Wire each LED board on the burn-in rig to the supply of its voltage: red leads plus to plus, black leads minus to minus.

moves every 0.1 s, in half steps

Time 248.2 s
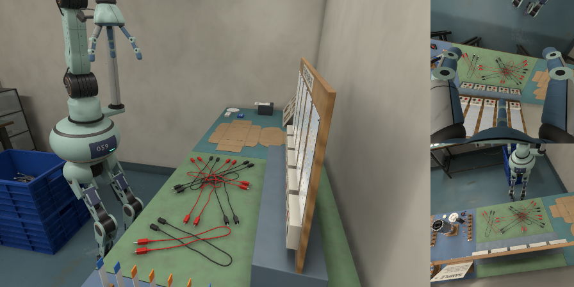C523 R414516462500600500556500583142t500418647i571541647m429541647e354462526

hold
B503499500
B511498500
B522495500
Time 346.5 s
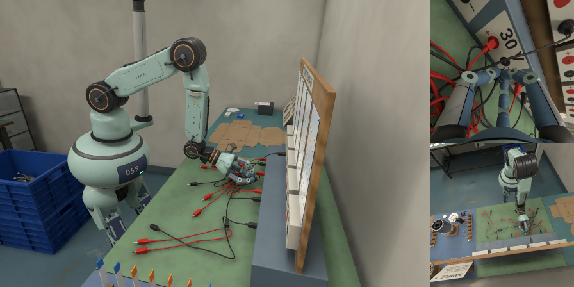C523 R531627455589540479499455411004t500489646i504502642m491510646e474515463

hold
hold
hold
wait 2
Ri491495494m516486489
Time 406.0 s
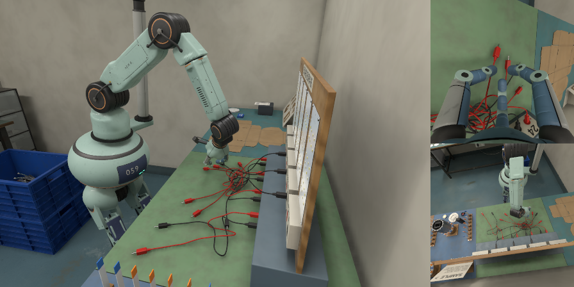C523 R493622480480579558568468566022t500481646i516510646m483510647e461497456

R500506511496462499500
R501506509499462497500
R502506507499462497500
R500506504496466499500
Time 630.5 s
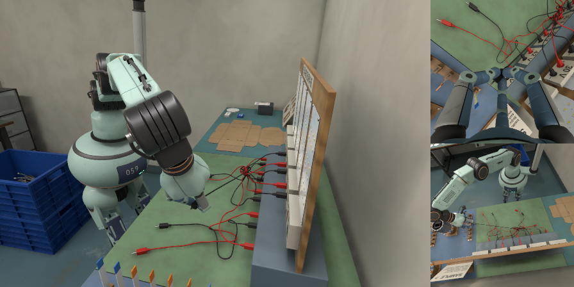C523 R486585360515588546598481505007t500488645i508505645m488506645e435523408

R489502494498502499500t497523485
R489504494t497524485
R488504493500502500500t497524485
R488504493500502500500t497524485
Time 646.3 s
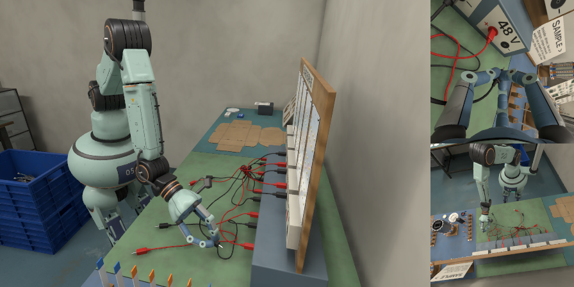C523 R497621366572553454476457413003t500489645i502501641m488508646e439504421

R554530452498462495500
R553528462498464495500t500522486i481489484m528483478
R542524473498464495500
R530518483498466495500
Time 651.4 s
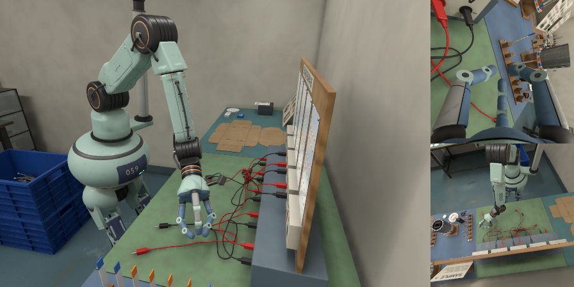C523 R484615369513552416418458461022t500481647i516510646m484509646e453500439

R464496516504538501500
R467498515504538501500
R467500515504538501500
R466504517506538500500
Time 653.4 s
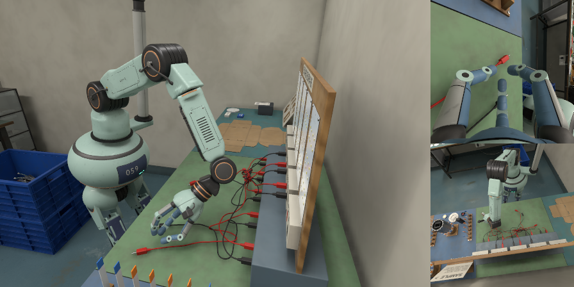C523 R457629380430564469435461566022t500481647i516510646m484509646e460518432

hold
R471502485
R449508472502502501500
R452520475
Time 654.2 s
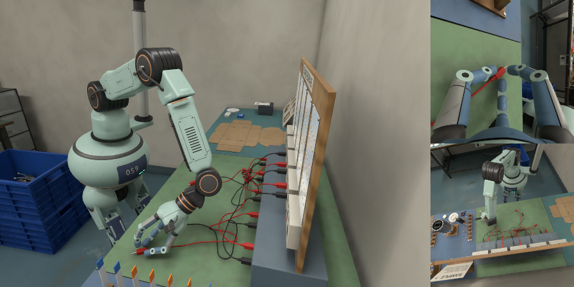C523 R447634375429564470437461567022t500481647i516510646m484509646e457521426

R489508496t500506499i496498500m504498500
R494506498
R498506499t500505500m504498500
R500506500t500499500i496498500m501500500
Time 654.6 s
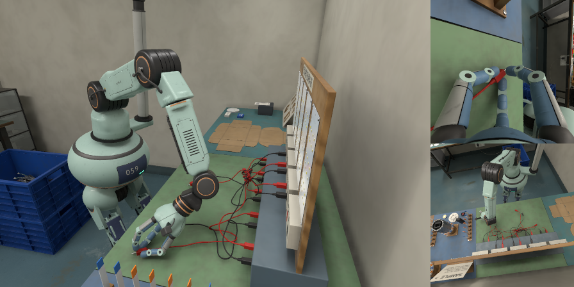C523 R445636374429564470437461566015t500486646i513508646m486509647e456522425

Ri496498500m499500500
R500504500i496498500
R500504500t500502500i498498499m504496498
Rt500506498i494496495m509493495
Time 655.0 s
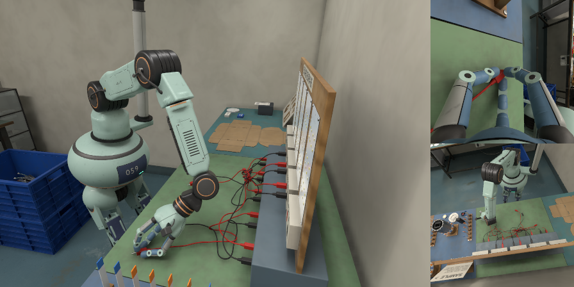C523 R445636374429564470437461567012t500486645i510506646m486509647e456522425

Rt500510496i490494492m514490492
R501496503
R501486503i494497496
R506476502t500507497i498499500m510491494
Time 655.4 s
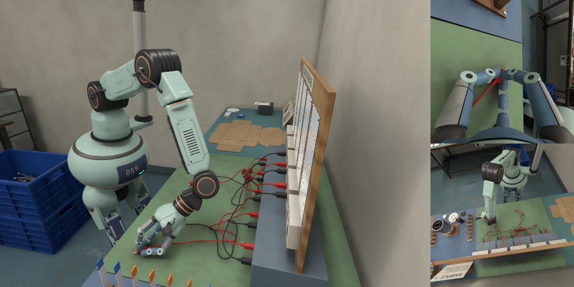C523 R445635374429564470436461566005t500488645i504502641m489509646e456521425

R507474503t500505498i501501502m508492495
R506484502
R502494501t500506497m508491495
Rm507491495
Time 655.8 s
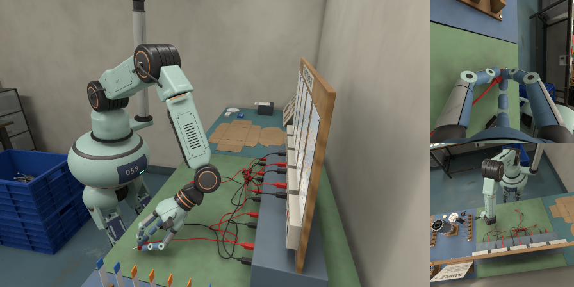C523 R446631375429564470436461567006t500487646i505503643m489509646e456518426

Ri499499499
R500498500500498500500t500508496i497498497m509489493
R503490499499484502500t500513493i490494493m516486489
R506482500499470502500t500516491i488493491m519484486
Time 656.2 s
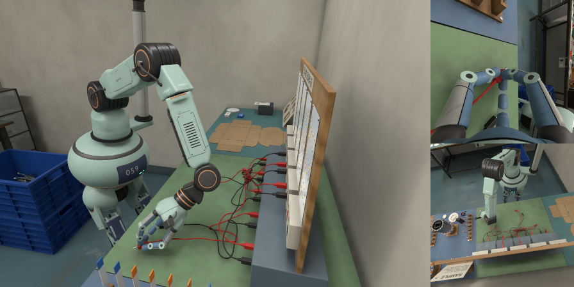C523 R446631375430564468435461565006t500488646i504503642m488509646e456517427

R513474500497464501500t500516491m520484485
R519468501497462501500i490494493
R524464498499464502500m520483485
R529460498499464502500
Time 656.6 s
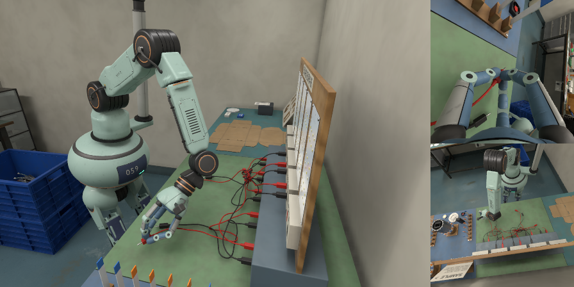C523 R451624374442562448419460543003t500488645i503502641m489508646e455508433

R530458499497464501500
R532460499496464500500
R537462499497462501500
R537464499497464501500i491495494m519483485
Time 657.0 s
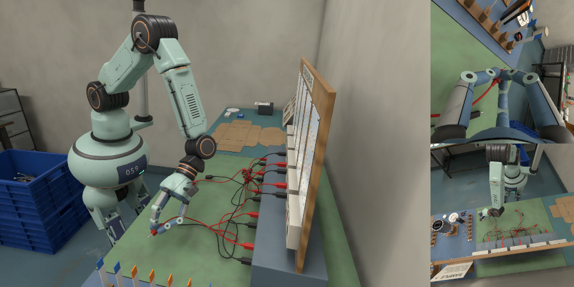C523 R459615373458561433410460520003t500488645i503501641m489508646e453499439

R539466500497464501500
R540470500497464501500
R543470499496462500500
R543472499496464500500
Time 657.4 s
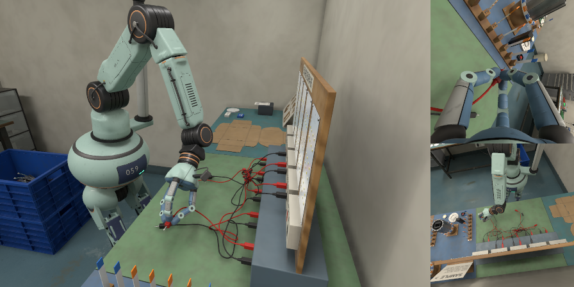C523 R467609373475559423409460498003t500488645i503501641m489508646e450493444

R543474499497464501500t499516491m519482485
R546476498498462499500
R544478497498462499500t499518490i490495494m520481484
R546480498496464499500t499520488i488493491m523479480
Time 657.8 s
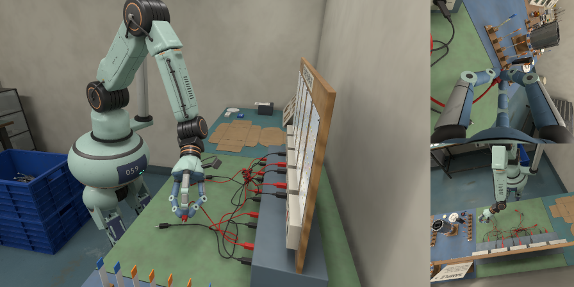C523 R477603372498557418413459474003t500488645i503501641m489508646e447488446

R546482498496464499500t499522486i485492489m525478477
R548482497496462499500t499523485i484491487m527477475
R548484497498462499500t499523485i485491488
R548488497498462499500t499523485
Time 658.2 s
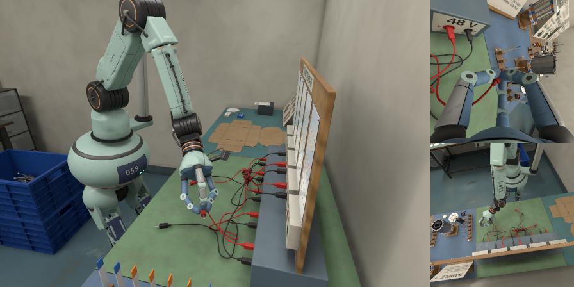C523 R490599372524555420425458449002t500488645i502501641m489508646e444486446

R547490494497464497500
R549490495497464497500
R550492493499462497500
R550494491499462497500t499523485i486492489
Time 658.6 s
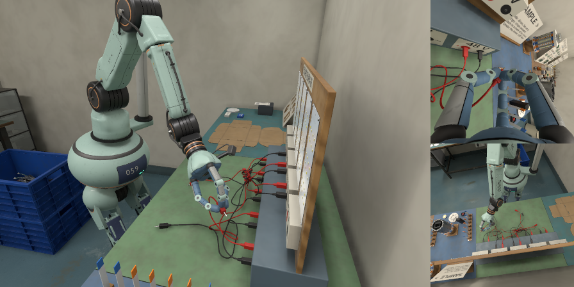C523 R502596371545553429441458431002t500488645i502501641m489508646e442486443

R550496491497462497500
R551498489497462497500
R551500489499462497500
R549500489499464497500
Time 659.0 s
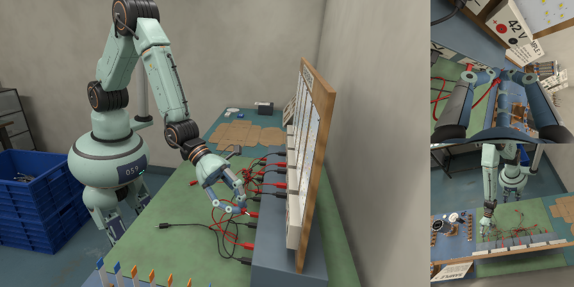C523 R514596370564551443462458418002t500488645i502501641m489508646e441489438

R548502486499464497500t499524485i487493490m527476474
R546502485499462497500
R537504486498462495500
R530504488498462495500
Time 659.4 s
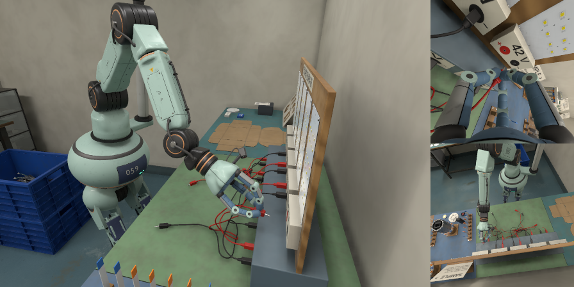C523 R524596368578549462484457411002t500489645i502501641m489508646e441495431

R524502488500462496500t499524485
R519502490501464496500t499524485i488493491
R508502495501478498500t499524484
Rt499522486i491495493m525477476
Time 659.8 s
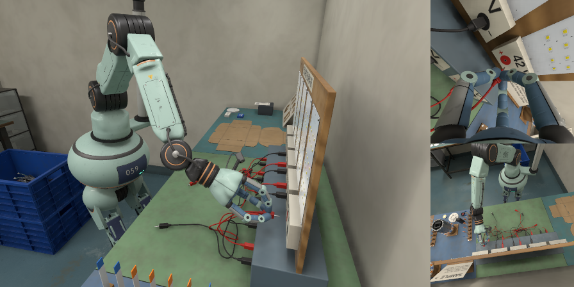C523 R528597367586548481504457410002t500489645i502501641m489508646e440501425

Rt499517490i497498498m520479482
Rt499518489
R502500501t499518490
R504502506501498498500t499518490
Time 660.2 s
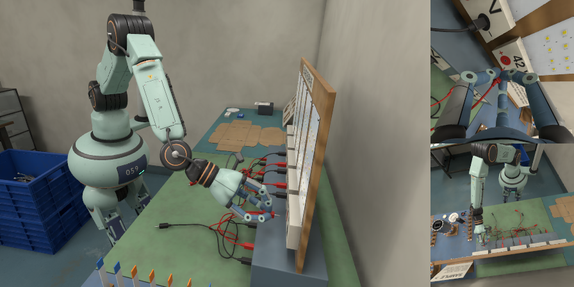C523 R528597367586548482505457410003t500488645i502501641m488508646e440501425

R508504512499496497500t499518490i497498499
R515504506t499518489m520478482
R520502497t499518489
R519500494t499519489
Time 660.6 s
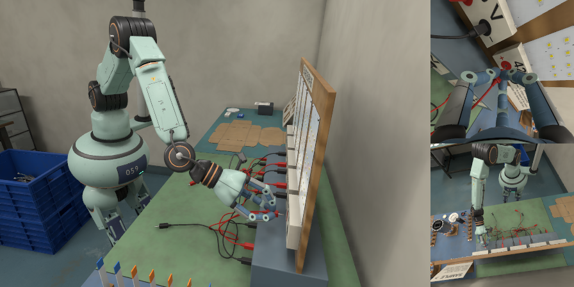C523 R530597368587547483506456410003t500488645i503501642m488508646e442502424

R517500496t499519489
R519500494t499519489
R522502493t498520488i496498498m522478480
R526504493t498522486i493496496m524476477
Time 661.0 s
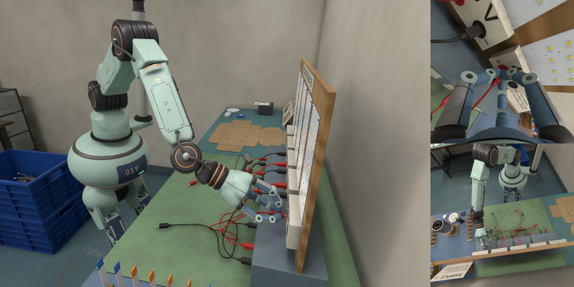C523 R534598367587547483506457410003t500488645i502501642m488507646e443504424

R528502493t498524484i491495494m527476474
Rt498524484i489494492m528475472
R514504497t500522486i482490483m529483477
R506504500
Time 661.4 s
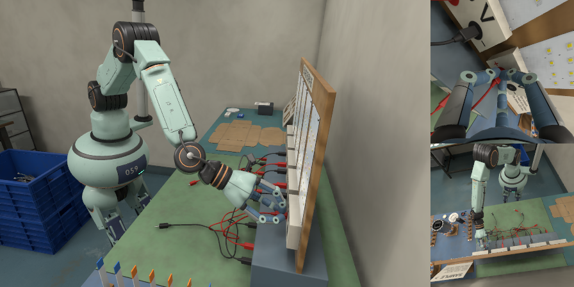C523 R536597366587547483506457410003t500488645i502501641m488507645e444505424

R499504502
R497504501
hold
hold
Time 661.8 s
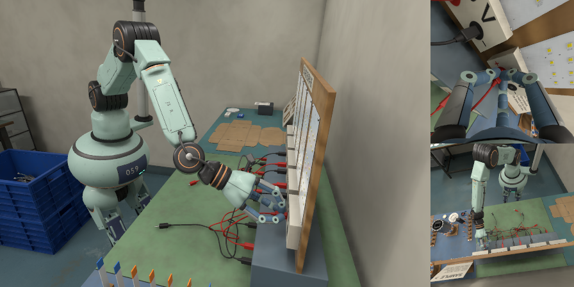C523 R535598367587546483506456410002t500488645i502501641m489508646e444505424

hold
R502502501t500512494i490494493m515489491
R504502500t500499500i499500500m501500500
R503502499t500498500i502501500m498501500
R502500501500502500500t500496500i504502501m497502500
R494496504502516501500t500492500i512507502m493503500
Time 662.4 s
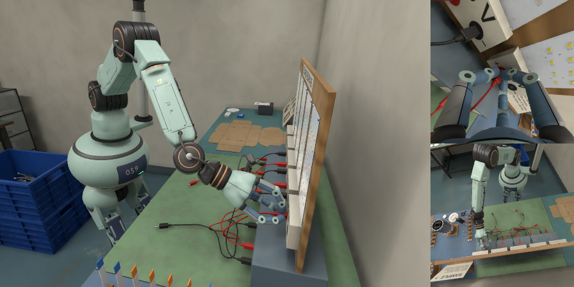C523 R536598367587547483505456410007t500486645i503502641m487510646e444505424

R486492508501530503500t500490501i514508504m492503500
R476488512500536504500t500494501i512507504m494502500
R470488517501536503500t500499501i505503503m499499500
R464486516501536503500t500507498i495497499m508494497
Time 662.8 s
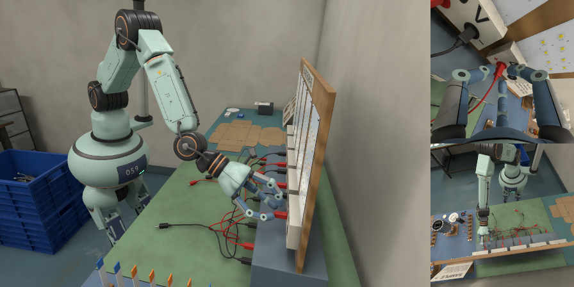C523 R532596368580548465487457411027t500477646i516509645m480512646e444497432

R461486519503536503500t500504500i500500501m503498500
R459486523503536503500t500506498i493496497m507496497
R457490522503538503500t500512494i485491491m515492492
R457492522503538503500t500501499i498499499m502499499
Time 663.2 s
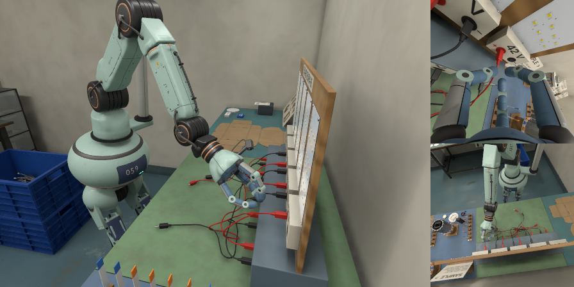C523 R522593372567550446464458417015t500483645i512507644m486508644e443489441

R459494523501536503500t500495503i507504504m495503504
R459498523501536503500
R457500522503538503500
R459502523503538503500
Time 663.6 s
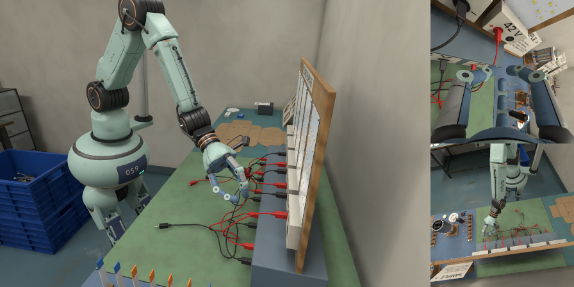C523 R512592376549553431443459429019t500482646i515508646m485509646e444485448

R461504524501538503500
R460508526501538503500
R461510524502538501500
R463512525502538501500
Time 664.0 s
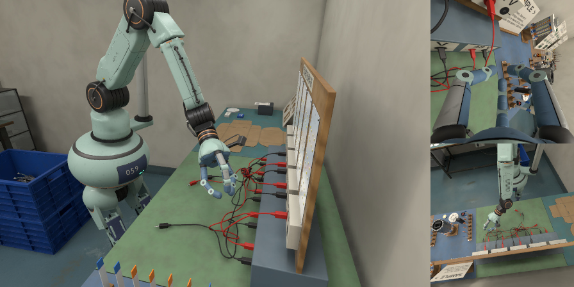C523 R501593382525555420424459449022t500481647i516509647m484509647e446484453

R464514523503536503500
R464516523504538501500
R466518523502538501500
R467520524502538501500
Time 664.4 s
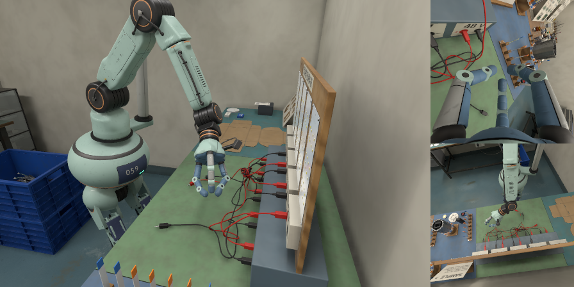C523 R492597387502557418414460470022t500481647i516509647m484509647e450486456

R467524524504538501500
R469526520504536501500
R469528520502536501500
R471528521502538501500
